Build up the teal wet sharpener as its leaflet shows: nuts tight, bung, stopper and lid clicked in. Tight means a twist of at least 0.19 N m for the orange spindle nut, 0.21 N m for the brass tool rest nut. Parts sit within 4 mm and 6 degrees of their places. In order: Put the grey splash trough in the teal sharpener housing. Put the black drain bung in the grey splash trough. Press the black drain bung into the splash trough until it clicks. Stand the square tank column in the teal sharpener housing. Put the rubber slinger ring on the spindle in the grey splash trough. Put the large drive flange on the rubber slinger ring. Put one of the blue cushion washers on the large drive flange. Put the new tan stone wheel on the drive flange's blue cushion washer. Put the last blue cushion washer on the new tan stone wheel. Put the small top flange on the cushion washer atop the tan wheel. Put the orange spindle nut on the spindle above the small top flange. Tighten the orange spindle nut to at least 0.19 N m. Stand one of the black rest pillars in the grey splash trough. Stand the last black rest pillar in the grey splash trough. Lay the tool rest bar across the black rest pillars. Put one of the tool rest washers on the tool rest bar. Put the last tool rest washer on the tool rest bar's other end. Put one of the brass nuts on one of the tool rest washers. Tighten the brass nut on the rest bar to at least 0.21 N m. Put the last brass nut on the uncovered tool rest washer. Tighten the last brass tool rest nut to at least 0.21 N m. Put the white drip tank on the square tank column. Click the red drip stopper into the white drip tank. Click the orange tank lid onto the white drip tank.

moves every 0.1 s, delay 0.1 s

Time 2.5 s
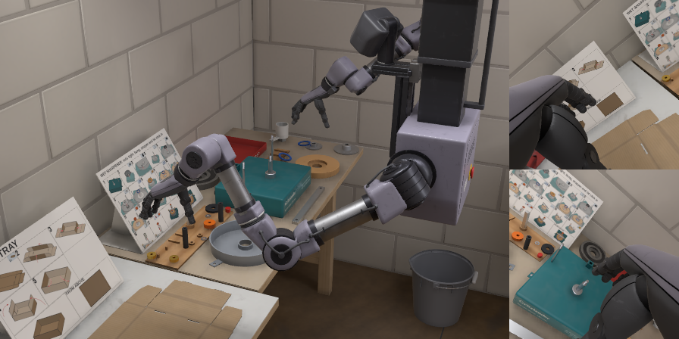C525 R544719800500600500408500539096t515488623i526605624m505606625r484606622l460602603e642636795 L444719637500600500592500461096t515512623i526395624m505394625r484394622l460398603e514734620

hold
R500498500 L500498500
R500494500e500494500 L500494500e500494500
R500488500e500489501 L500489500e500488500
R500483500e500483501 L500483500e501483499
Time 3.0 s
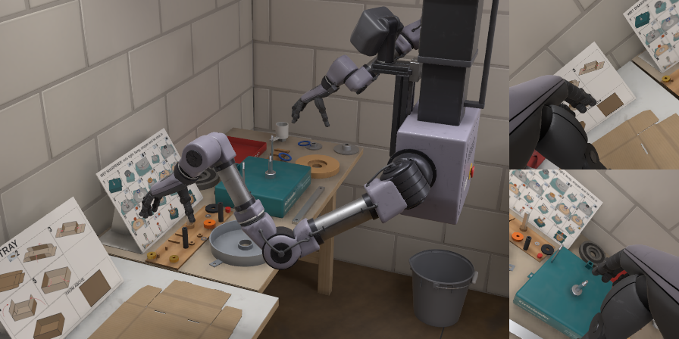C525 R544716800500600500408500539096t515488623i526605624m505606625r484606622l460602603e642633795 L444716637500600500592500461096t515512623i526395624m505394625r484394622l460398603e514731620

R500479500e500479499 L500479500e500479500
R500474500e500475496 L500474500e498475502
R500474500e500474496 L500474500e498475502
R500478500e500477498 L500477500e499478501
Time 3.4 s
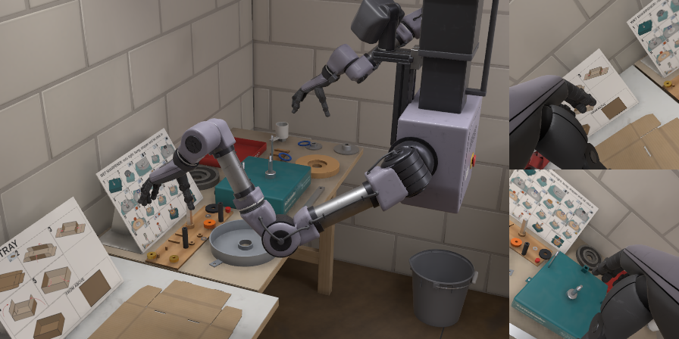C525 R544706800500600500408500539096t515488623i526605624m505606625r484606622l460602603e642623793 L444706637500600500592500461096t515512623i526395624m505394625r484394622l460398603e514721620

R500480500e499479499 L500480500e500480500
R500480500e500480501 L500480500e500480500
R500480500e500480501 L500480500e500480500
R500479500e500479500 L500479500e500479500
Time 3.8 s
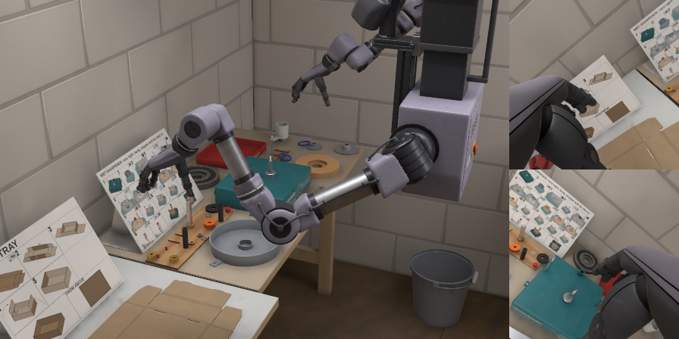C525 R544697800500600500408500539096t515488623i526605624m505606625r484606622l460602603e642614793 L444697637500600500592500461096t515512623i526395624m505394625r484394622l460398603e514713620

R500478500e500478499 L500479500e500479500
R500480500e500480501 L500480500e500480500
R500481500e500480501 L500480500e500480500
R500480500e500480500 L500480500e500479500
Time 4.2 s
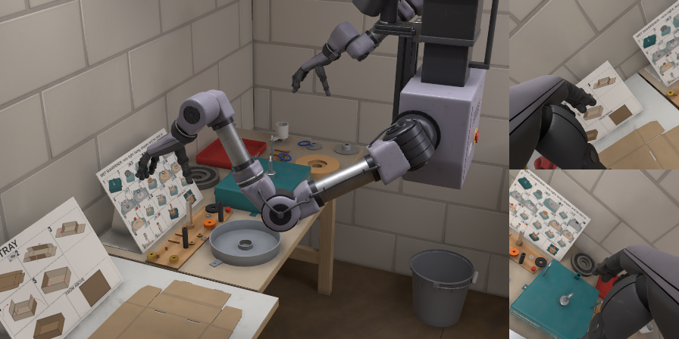C525 R544688800500600500408500539096t515488623i526605624m505606625r484606622l460602603e642605793 L444688637500600500592500461096t515512623i526395624m505394625r484394622l460398603e514704620

R500479500e500479500 L500480500e500480500
R500480500e500480501 L500480500e500480500
R500481500e500481501 L500480500e500480500
R500480500e500480500 L500480500e500480500
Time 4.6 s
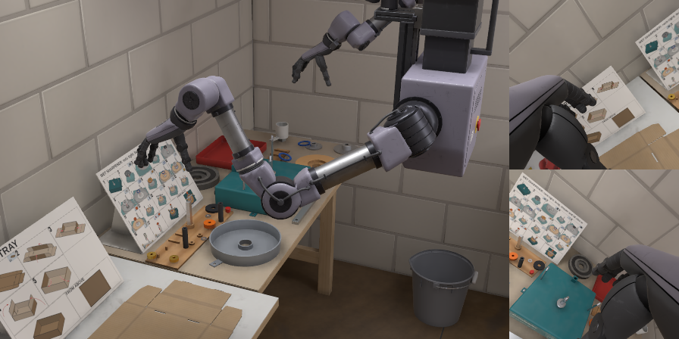C525 R544680800500600500408500539096t515488623i526605624m505606625r484606622l460602603e642596793 L444680637500600500592500461096t515512623i526395624m505394625r484394622l460398603e514695620

R500480500e500480500 L500480500e500480500
R500480500e500480501 L500481500e501480500
R500485500e499484505 L500485500e502483498
R500490500e499489505 L500490500e502488498
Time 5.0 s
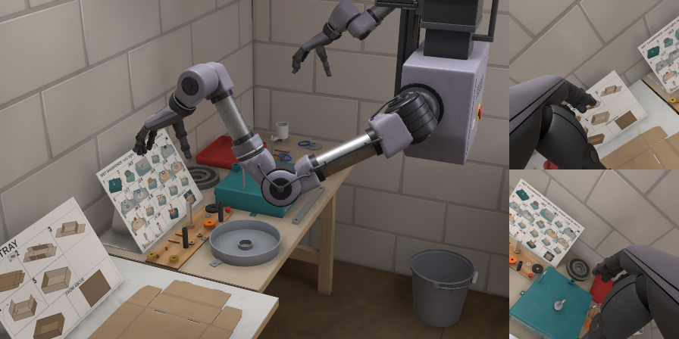C525 R544672800500600500408500539096t515488623i526605624m505606625r484606622l460602603e642588794 L444672637500600500592500461096t515512623i526395624m505394625r484394622l460398603e514687620

hold
hold
L500499500
hold
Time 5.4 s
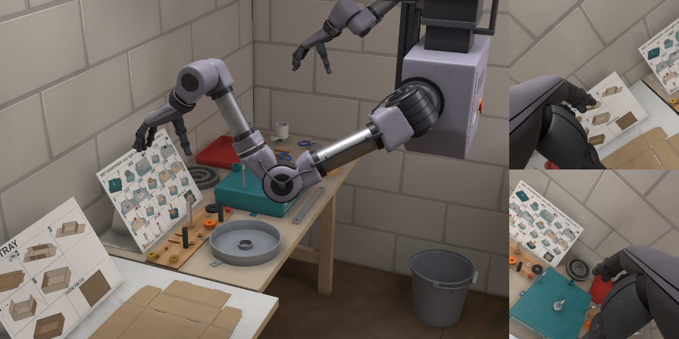C525 R544671800500600500408500539096t515488623i526605624m505606625r484606622l460602603e642587795 L444671637500600500592500461096t515512623i526395624m505394625r484394622l460398603e514686620

hold
R507509503499498501500t500502501i500499501m500498500r500498500l500499501
R514518505499496503500t500505501i500495501m500495500r500495500l501496502
R517525505499495504500t500508501i499492501m500492500r501492500l501494503
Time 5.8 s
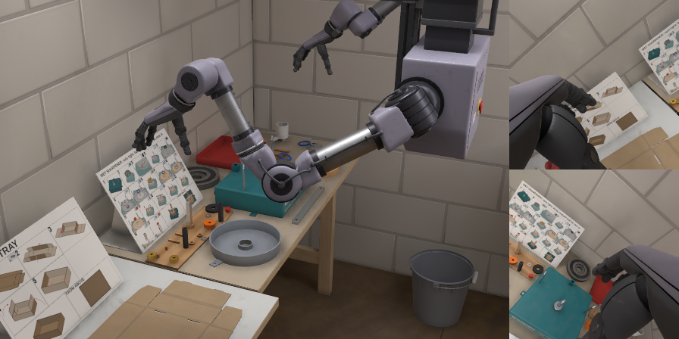C525 R547675801498600499407499537096t515490624i526603625m505604625r484604622l461600604e648598803 L444671637500600500592500461096t515512623i526395624m505394625r484394622l460398603e514686620

R516526504499494504500t500510501i499491500m500490500r501490500l502493503
R512526503499495504500t500510500i499494499m500489500r501489500l501494503
R508524501500496503500t500510500m500489500r501490500l501494502
R506524501500496502500t500504500i500496499m500495500r500495500l501494502
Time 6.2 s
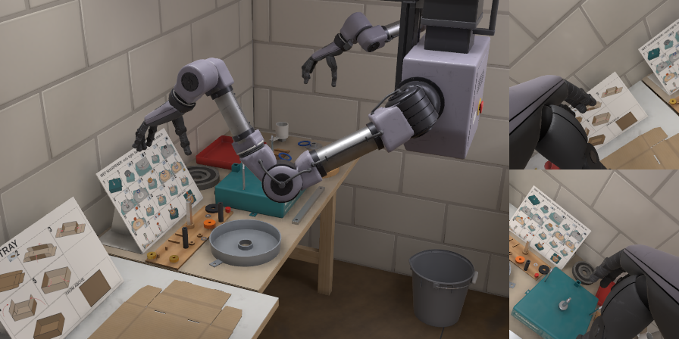C525 R552685803492600497405493530074t515503624i525592626m505591625r485591622l462593608e660637814 L444671637500600500592500461096t515512623i526395624m505394625r484394622l460398603e514686620

R502525500500496501500t500504500m500496500r500497500l500498501
R497528499500497501500i500497500r500498500l500498501
R492527500501498500500t500504500i500501500m500499500l500498501
R487526496500498499500t500499500i500501500r500499500
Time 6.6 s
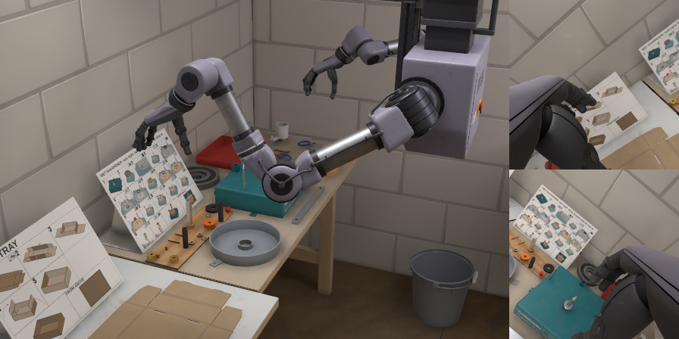C525 R551696803491600498404492526067t515506624i524589626m505588625r486588622l463589609e660641814 L444671637500600500592500461096t515512623i526395624m505394625r484394622l460398603e514686620

R479528493500497498500t500501500i500500499m500499500
R472532490501497497500t500507500i500496500m500498500
R468532486501497496500t500513499i500493500m500496499
R468530484500497496500t500499500i500499500m500501500
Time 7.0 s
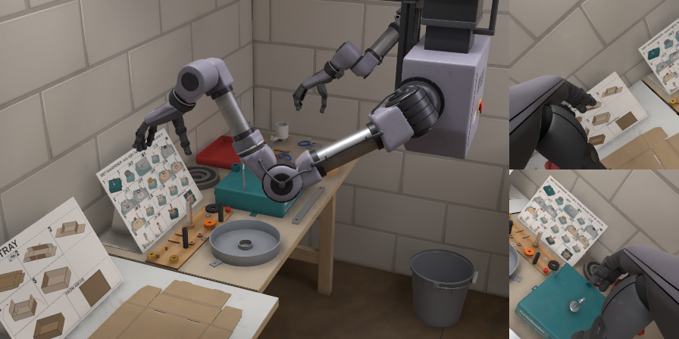C525 R539711798496600500402497521055t515515624i524585625m505585625r486587622l463588610e630613812 L444671637500600500592500461096t515512623i526395624m505394625r484394622l460398603e514686620

R473524487500498496500t500494500m500501500
R480517490500499497500
R489508494
R496503498500500500500
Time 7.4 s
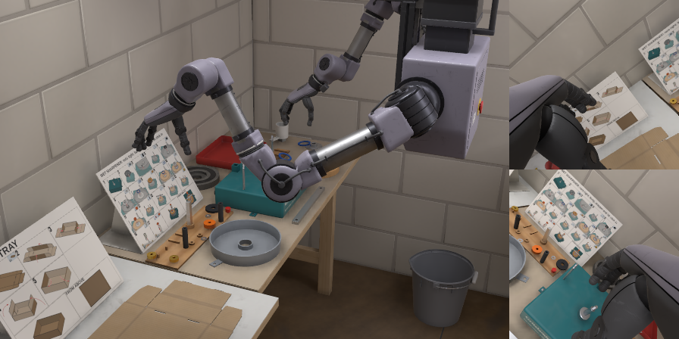C525 R532717795500600500402500520065t515507624i524587625m505587625r486587622l463588610e608608805 L444671637500600500592500461096t515512623i526395624m505394625r484394622l460398603e514686620

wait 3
Rt500498500i500502500m500501500
Rt500494500i501507501m500505500r501490498l501497501
Rt500488500i501512501m500511501r502471487l505476500
Rt500484499i501512500m500516500r503456464l509454483
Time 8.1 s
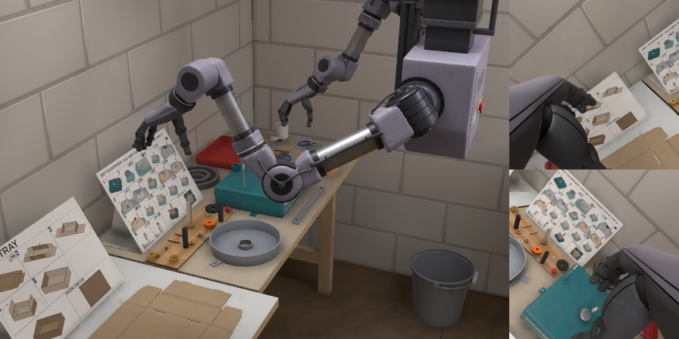C525 R532717795500600500402500520073t515503625i525592626m505590625r486582621l464586610e607608805 L444671637500600500592500461096t515512623i526395624m505394625r484394622l460398603e514686620

Rt500487499i501511499m500514500r502464451l509455460
Rm500509499l504476452
Rt500497499l500496469
Rr500499493l500500489
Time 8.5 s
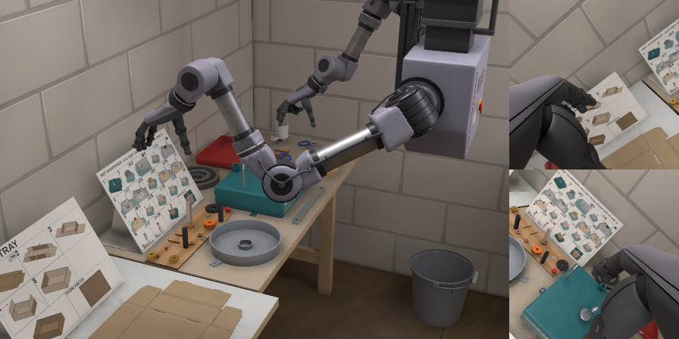C525 R532717795500600500402500520096t515489623i526605625m505606625r489540572l473537567e607608805 L444671637500600500592500461096t515512623i526395624m505394625r484394622l460398603e514686620

Rr500500496l500500496
Rl500500497
B500500501
B499498508
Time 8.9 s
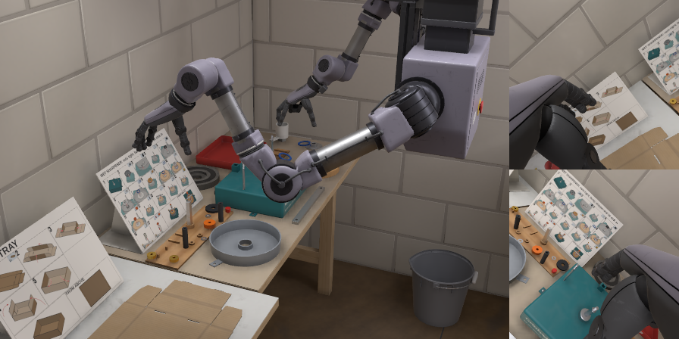C525 R532717795500600500402500520096t515488623i526604625m505606625r489540567l473537560e607608805 L444671637500600500592500461096t515512623i526395624m505394625r484394622l460398603e514686620

B497495522
B494491537
B492488549
B491486559
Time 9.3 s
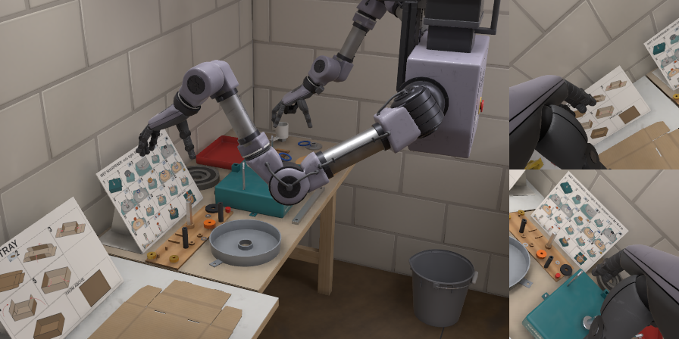C525 R525717789500600500401500512096t515488623i526604625m505606625r489540567l473538560e598608805 L450671626500600500595500468096t515512623i526395624m505394625r484394622l460398603e524686612

B490484569
B490483573
B489482576
B490482574
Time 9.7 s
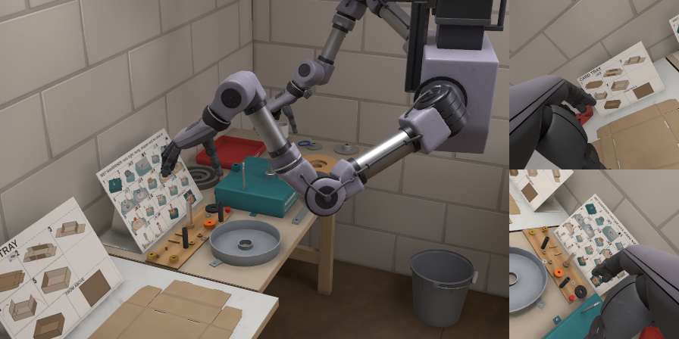C525 R511717772500600500400500492096t515488623i526604625m505606625r489540567l473538560e578607802 L470671597500600500599500488096t515512623i526395624m505394625r484394622l460398603e546686597

B490484568
B491486560
B493488550
B495490539
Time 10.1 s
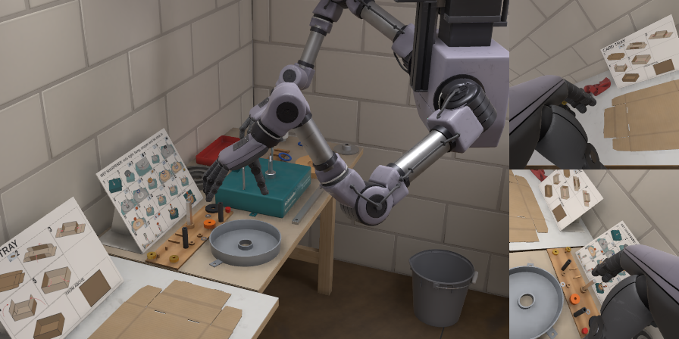C525 R501717753500600500404500472096t515488623i526604625m505606625r489540567l473538560e562607796 L495671573500600500600500508096t515512623i526395624m505394625r484394622l460398603e568686589

B497494524
B498498510
hold
hold
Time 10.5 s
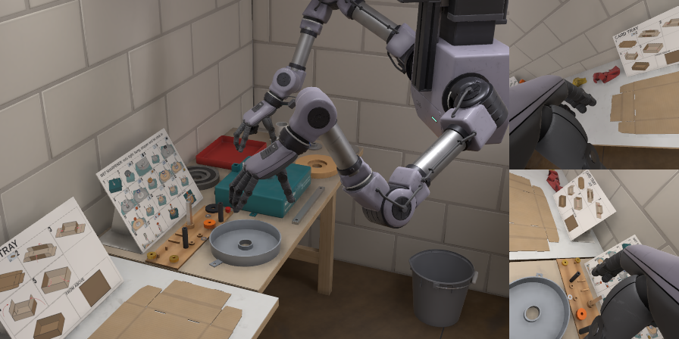C525 R498717747500600500406500466096t515488623i526604625m505606625r489540567l473538560e558608795 L504671567500600500599500514096t515512623i526395624m505394625r484394622l460398603e573686588

hold
hold
hold
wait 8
R498498502500500501500
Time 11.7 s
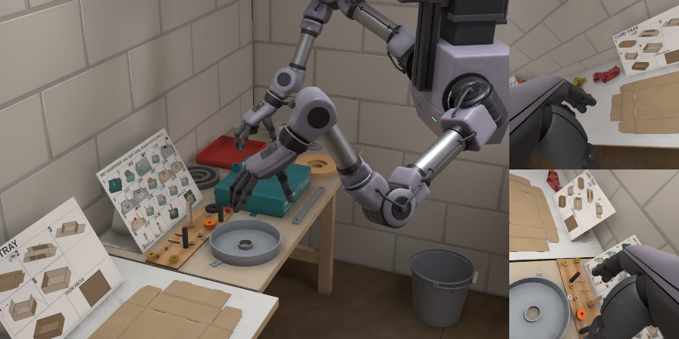C525 R498717747500600500406500467096t515488623i526604625m505606625r489540567l473538560e558608795 L504671567500600500599500514096t515512623i526395624m505394625r484394622l460398603e573686588

R494494507500501503500
R490490513501502506500
R486486519501502508500
R483481524501503510500
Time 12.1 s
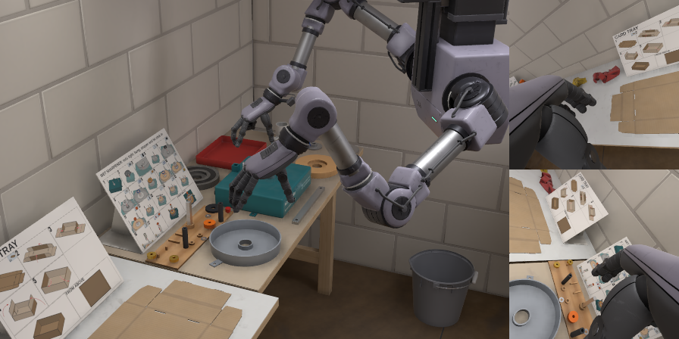C525 R494713752492600501405493468096t515488623i526604625m505606625r489540567l473538560e562609800 L504671567500600500599500514096t515512623i526395624m505394625r484394622l460398603e573686588

R480477531502504512500
R480475538503505514500
R481473544504507515500
R483473550505509515500
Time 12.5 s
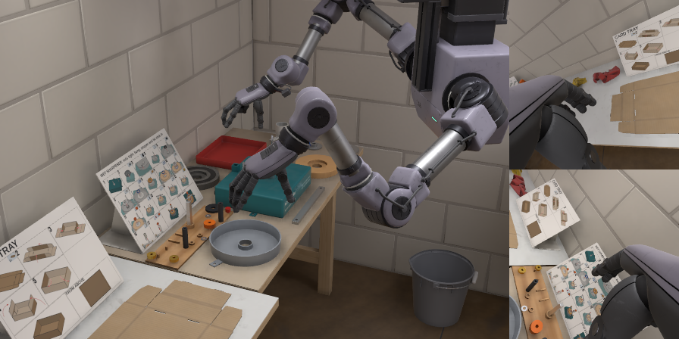C525 R485702768473596505406475475096t515488623i526604625m505606625r489540567l473538560e573614812 L504671567500600500599500514096t515512623i526395624m505394625r484394622l460398603e573686588

R487475554505510514500
R491477558506511513500
R496482559507512512500
R501489559506513510500
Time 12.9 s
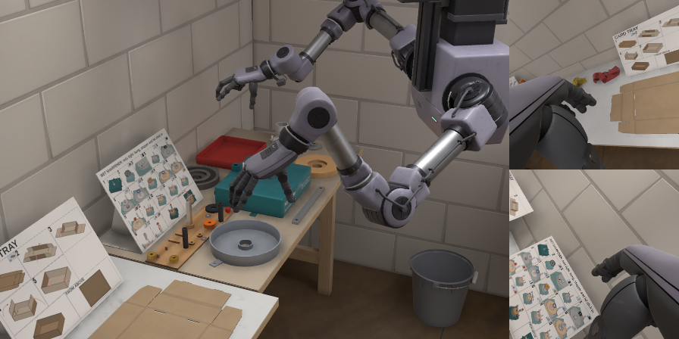C525 R480692792457589519410459487096t515488623i526604625m505606625r489540567l473538560e588628825 L504671567500600500599500514096t515512623i526395624m505394625r484394622l460398603e573686588

R506496557506514507500
R510503554505515504500
R513511547504514502500
R515519540503513499500
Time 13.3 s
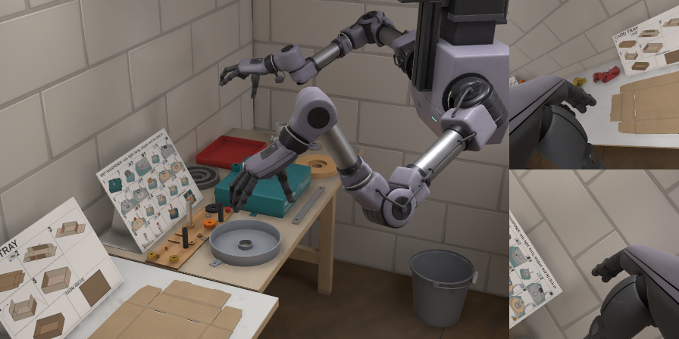C525 R484694818458584534411454504096t515488623i526604625m505606625r489540567l473538560e601651831 L503671567500600500599500514096t515512623i526395624m505394625r484394622l460398603e573686588

R516525531502511496500e516559495
R515528522501509494500e511559490
R514532513500507493500
R512533505499505493500
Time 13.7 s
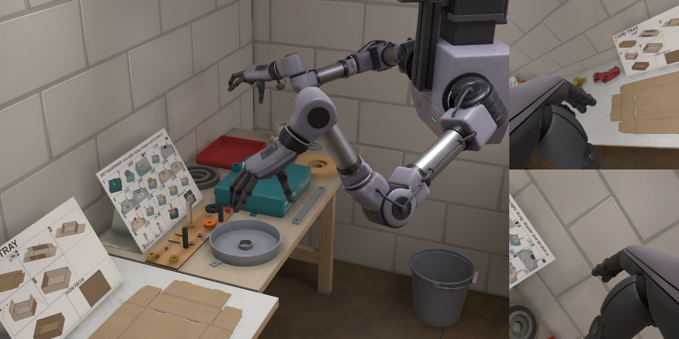C525 R490706826470587539409462515096t515488623i526604625m505606625r489540567l473538560e606674827 L504671567500600500599500514096t515512623i526395624m505394625r484394622l460398603e573686588

R509532499498504492500
R507530492497502492500
R504527488497500493500
R503522488498499494500
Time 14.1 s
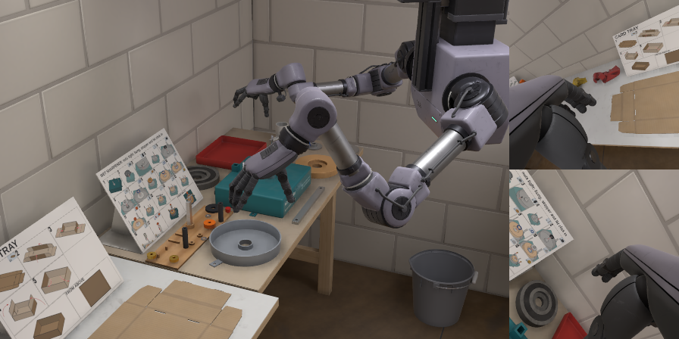C525 R493718824480591536406472518096t515488623i526604625m505606625r489540567l473538560e606692818 L504671567500600500599500514096t515512623i526395624m505394625r484394622l460398603e573686588

R502518488498499494500
R501514490498499495500
R500509493498499497500
R500505496
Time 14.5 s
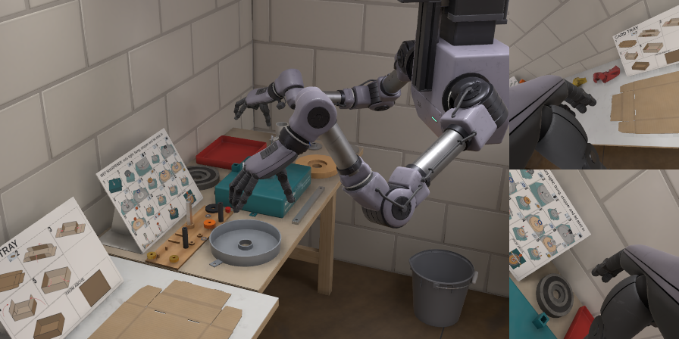C525 R494724819485593534404479517096t515488623i526604625m505606625r489540567l473538560e604700812 L504671567500600500599500514096t515512623i526395624m505394625r484394622l460398603e573686588

R500502498
hold
hold
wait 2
R499506491499497499500t500507501i500498500m500498500
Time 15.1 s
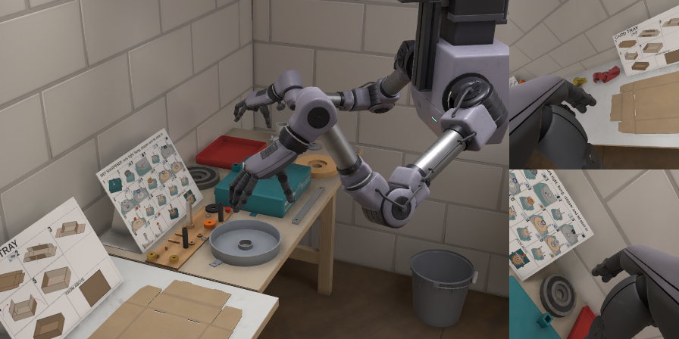C525 R494725819485593533404479517096t515488623i526604625m505606625r489540567l473538560e604701811 L504671567500600500599500514096t515512623i526395624m505394625r484394622l460398603e573686588

R498514481498494498500t500511501i499495500m500494500
R497522471497492497500t500513501i499492500m500491500
R496527466497490496500t500512500i499491499m500489500
R496530462496489496500t500507500i499491499m500489500
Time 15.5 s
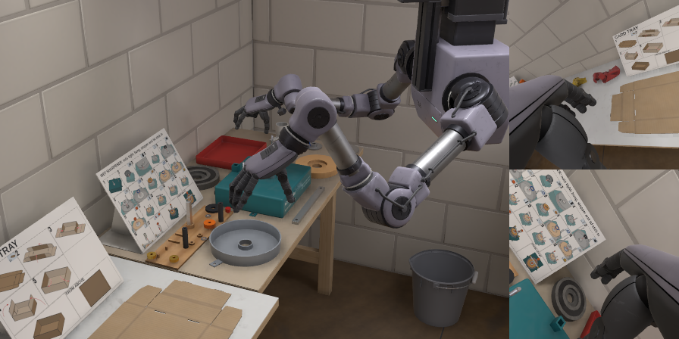C525 R493732809486595529402483508083t515499624i525596626m505599625r489540567l473538560e602710802 L504671567500600500599500514096t515512623i526395624m505394625r484394622l460398603e573686588

R496530460496488496500t500505500i500495500m500494500
R496530460496488496500i500495500m500495500
R495531458496488495500m500496500
R495530459496489496500i500498500
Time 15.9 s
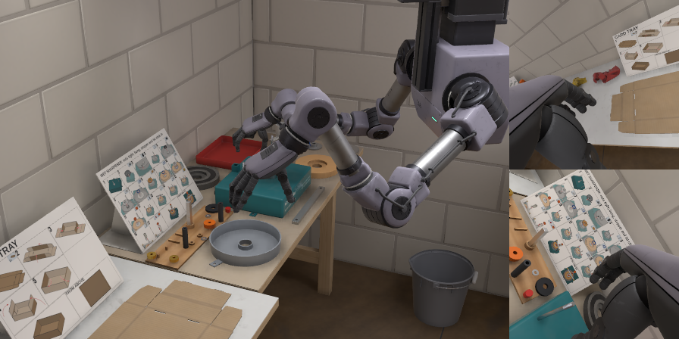C525 R491745792488597522401489492069t515506624i524588625m505590625r489540567l473538560e599720786 L504671567500600500599500514096t515512623i526395624m505394625r484394622l460398603e573686588

R495530458496488496500
R496529460496488496500
R496530459496489496500
R496530458496489496500
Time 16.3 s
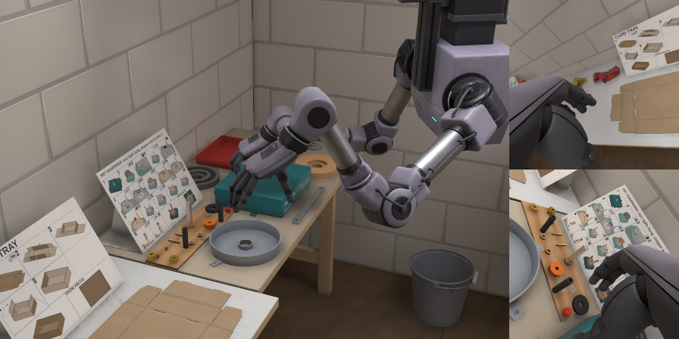C525 R490759772491599514404495473067t515506624i524587625m505588625r489540567l473538560e596726771 L503671567500600500599500514096t515512623i526395624m505394625r484394622l460398603e573686588

R496530457496488496500
R496529458496488497500
R497529458496488497500
R497529457496488497500
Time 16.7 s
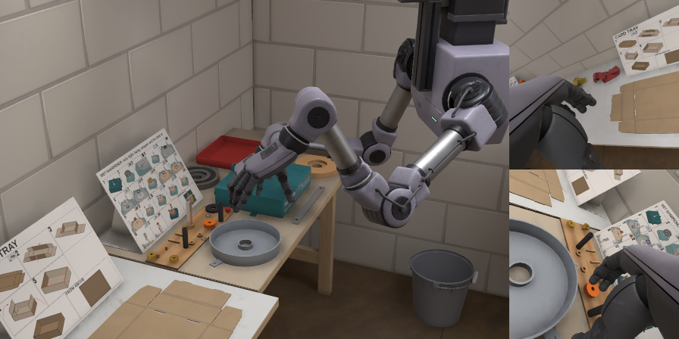C525 R488770756494600508409498459067t515506624i524587625m505588625r489540567l473538560e592728758 L503671567500600500599500514096t515512623i526395624m505394625r484394622l460398603e573686588

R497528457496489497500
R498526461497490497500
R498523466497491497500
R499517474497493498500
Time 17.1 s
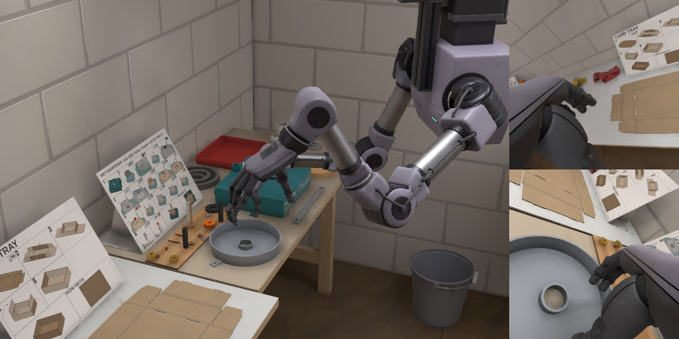C525 R488784736499600502417500444067t515506624i524587625m505588625r489540567l473538560e587726747 L504671567500600500599500514096t515512623i526395624m505394625r484394622l460398603e573686588

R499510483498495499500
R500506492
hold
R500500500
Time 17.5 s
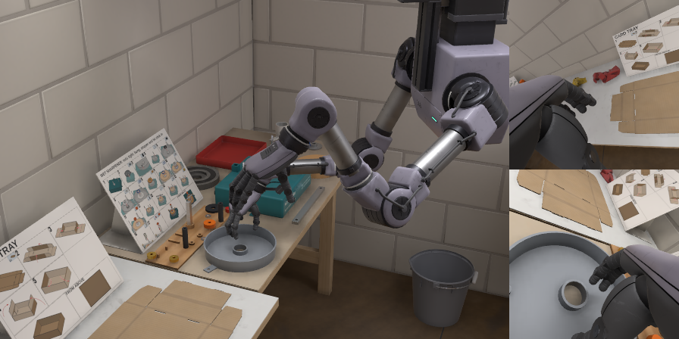C525 R488786732500600500420500440067t515506624i524587625m505588625r489540567l473538560e585726745 L503671567500600500599500514096t515512623i526395624m505394625r484394622l460398603e573686588

hold
R500500499
R496500492
R491500484
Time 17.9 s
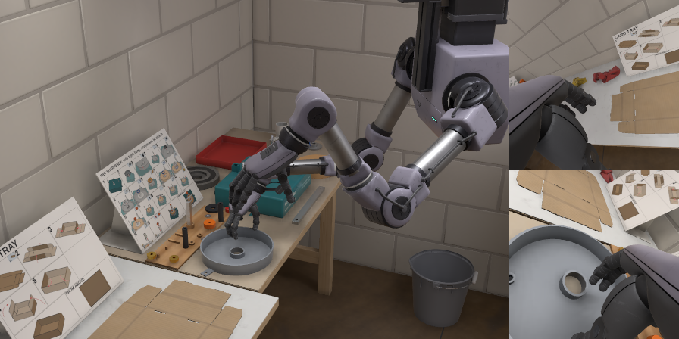C525 R487786731500600500420500440067t515506624i524587625m505588625r489540567l473538560e584725744 L504671567500600500599500514096t515512623i526395624m505394625r484394622l460398603e573686588

R487499477
R486499476
R489499479
R492499486
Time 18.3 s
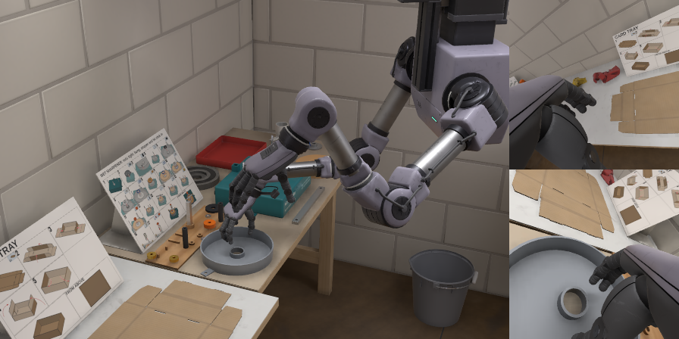C525 R482786722500600500420500440067t515506624i524587625m505588625r489540567l473538560e579722737 L503671567500600500599500514096t515512623i526395624m505394625r484394622l460398603e573686588

R496499493
hold
hold
hold
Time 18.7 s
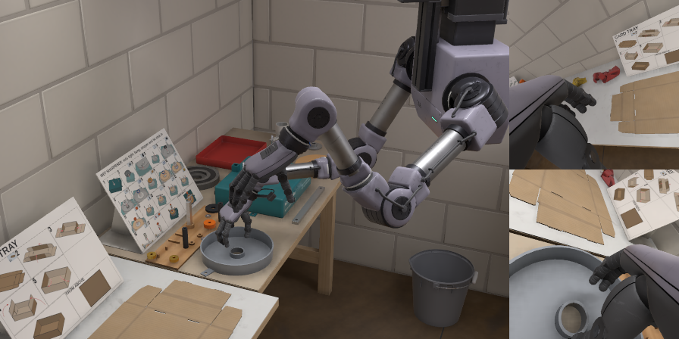C525 R481786719500600500420500440067t515506624i524587625m505588625r489540567l473538560e577721736 L504671567500600500599500514096t515512623i526395624m505394625r484394622l460398603e573686588

R500508500
R500516500
R500520500
R500520500
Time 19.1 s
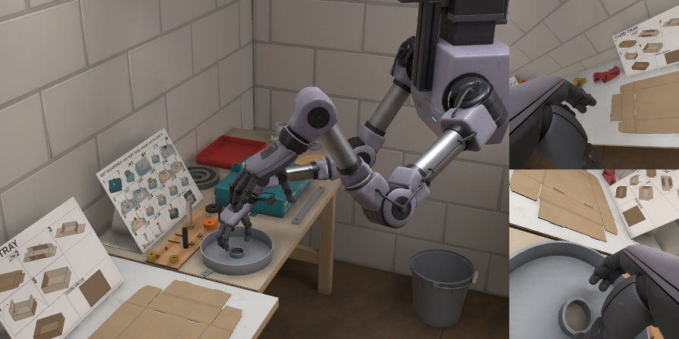C525 R481791719500600500420500440067t515506624i524587625m505588625r489540567l473538560e576720736 L504671567500600500599500514096t515512623i526395624m505394625r484394622l460398603e573686588

R501518500
R501515501
R500509501
R499506500
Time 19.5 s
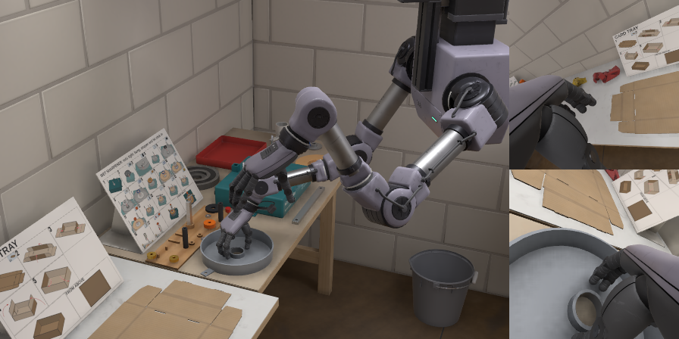C525 R481798719500600500420500440067t515506624i524587625m505588625r489540567l473538560e573719736 L504671567500600500599500514096t515512623i526395624m505394625r484394622l460398603e573686588

hold
R501502500
Rm500501501
hold
Rt500503500i500497500m500499501
Rt500506500i499494500m500495500
hold
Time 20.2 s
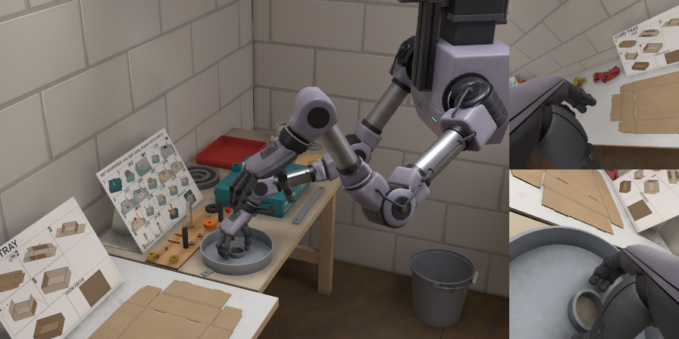C525 R481798719500600500420499440064t515507624i524586625m505586625r489540567l473538560e573719736 L503671567500600500599500514096t515512623i526395624m505394625r484394622l460398603e573686588

Rt500506500i499495500m500495500
Ri499495500m500495500
Rt500505500m500495500
Rt500505500i500495500
